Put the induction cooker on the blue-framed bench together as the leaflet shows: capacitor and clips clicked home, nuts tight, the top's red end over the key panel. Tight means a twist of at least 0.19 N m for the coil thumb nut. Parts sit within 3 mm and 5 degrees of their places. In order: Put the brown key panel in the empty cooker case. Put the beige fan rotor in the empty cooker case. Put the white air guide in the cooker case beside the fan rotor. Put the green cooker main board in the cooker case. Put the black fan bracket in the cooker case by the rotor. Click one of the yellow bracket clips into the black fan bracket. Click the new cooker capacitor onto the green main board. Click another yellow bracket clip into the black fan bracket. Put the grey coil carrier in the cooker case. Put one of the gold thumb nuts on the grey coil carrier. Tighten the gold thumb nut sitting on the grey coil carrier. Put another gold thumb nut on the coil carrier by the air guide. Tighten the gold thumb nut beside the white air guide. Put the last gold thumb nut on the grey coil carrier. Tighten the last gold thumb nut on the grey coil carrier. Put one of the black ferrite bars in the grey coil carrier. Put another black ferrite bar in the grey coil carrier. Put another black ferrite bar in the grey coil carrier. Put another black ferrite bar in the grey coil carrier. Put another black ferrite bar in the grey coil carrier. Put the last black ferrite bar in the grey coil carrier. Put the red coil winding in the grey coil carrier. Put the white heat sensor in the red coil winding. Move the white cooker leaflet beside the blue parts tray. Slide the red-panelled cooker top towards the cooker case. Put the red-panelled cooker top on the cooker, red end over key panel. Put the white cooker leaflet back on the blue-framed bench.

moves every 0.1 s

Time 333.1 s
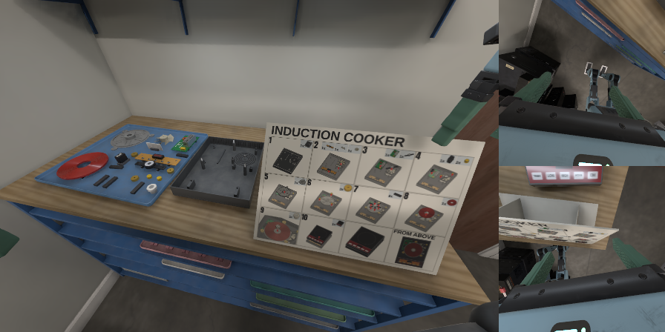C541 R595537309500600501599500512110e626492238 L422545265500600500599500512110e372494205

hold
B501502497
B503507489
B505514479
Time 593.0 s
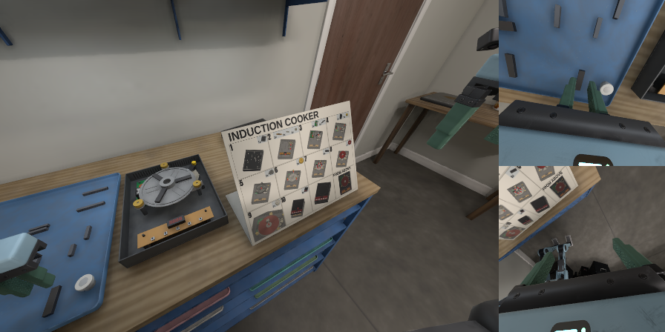C541 R595540309500600501599500512110e627492239 L398598272500600500590500543023e355545207

hold
hold
L500514499
L500526499
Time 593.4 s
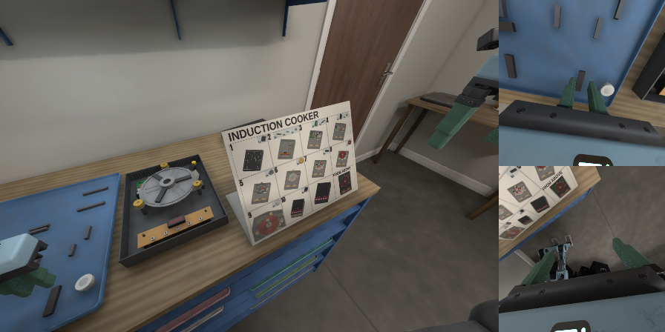C541 R595540309500600501599500512110e626492239 L398600271500600500590500543023e355546207

L500526499
L500518500
L500510500
hold
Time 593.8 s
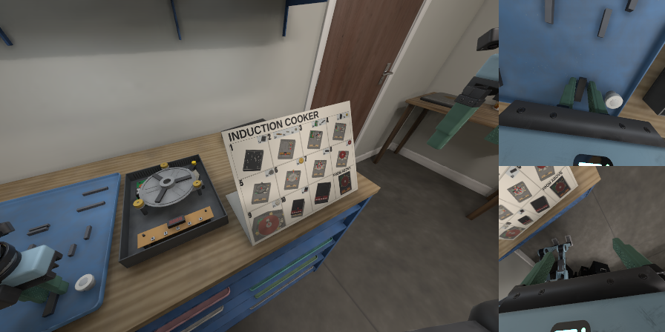C541 R595540309500600501599500512110e627492239 L398608271500600500590500543023e355547207

hold
L500500500500500500477
hold
hold
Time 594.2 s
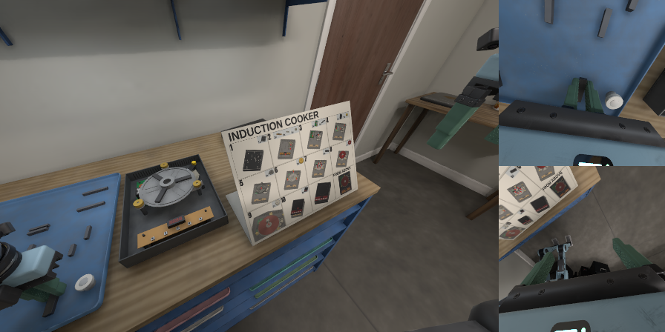C541 R595540309500600501599500512110e627492239 L398609271500600500590500543013e355547207

hold
hold
hold
L500486500
L501472501
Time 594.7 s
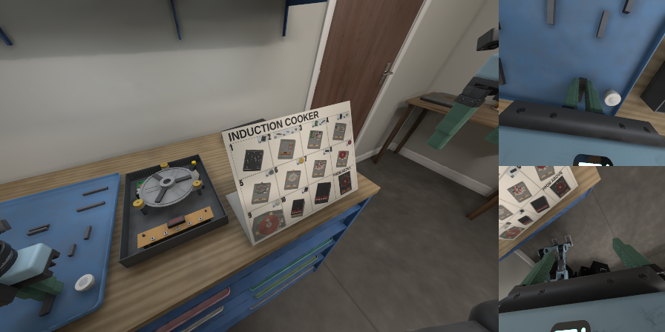C541 R595540309500600501599500512110e627492239 L398605271500600500590500543013e356547207

L503461504500499499500
L507458510500498499500
L517471524500494500500e502497536
L526488538499491500500
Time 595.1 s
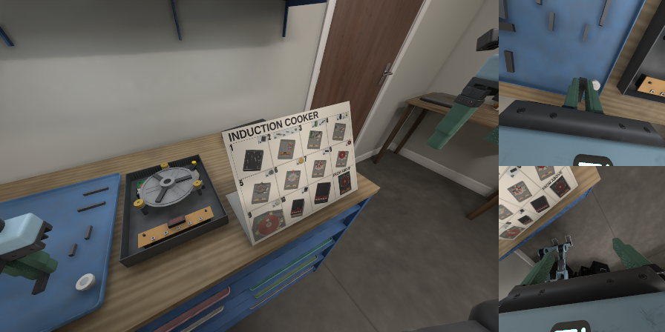C541 R595540309500600501599500512110e627492239 L403591279501600500587499548013e356545214

L531498545500489500500
L532501545500489500500
L531500544501490500500
L531500544501490500500e522500550
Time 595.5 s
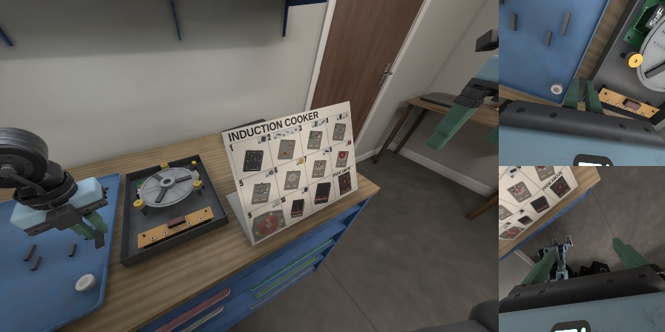C541 R595540309500600501599500512110e627492239 L416591298501600500579499562013e363547239

L532501544501489500500
L532501545501489500500
L531501544501489500500
L530500544501490500500
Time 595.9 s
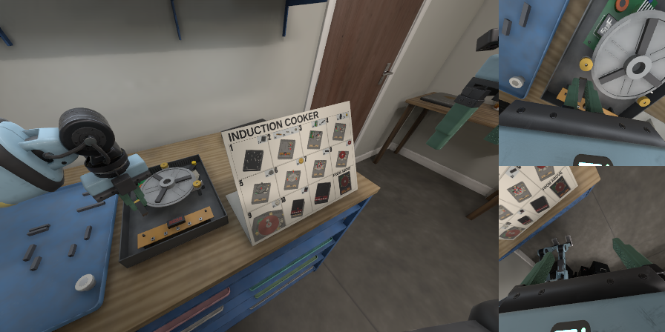C541 R595540309500600501599500512110e626492239 L430591317501600500568500574013e375547259

L530500543501490500500
L529500541501490500500
L524500535501492500500
L518500527501494500500
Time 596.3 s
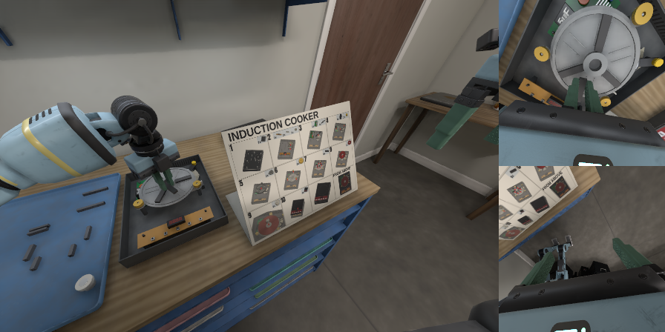C541 R595540309500600501599500512110e626492239 L442591333501600500557500582013e391547274

L509500515501496499500
hold
hold
hold
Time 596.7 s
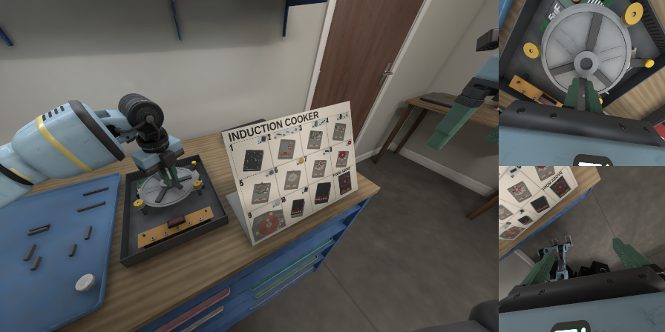C541 R595540309500600501599500512110e627492239 L443591335502600501555498583013e394547276

L501501500
L501503500
L501505499
L500505499
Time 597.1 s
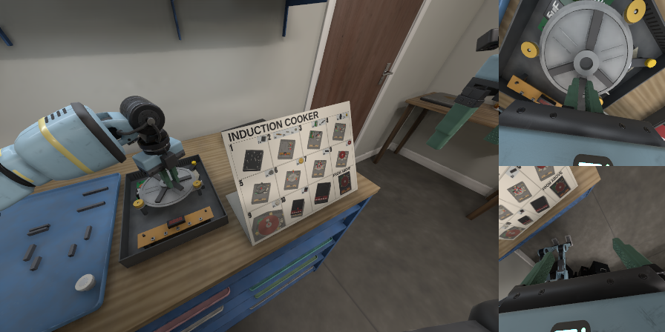C541 R595540309500600501599500512110e627492239 L444592335502600501555499583013e394547276

L500505499
L500505500
L499506501
L499506501
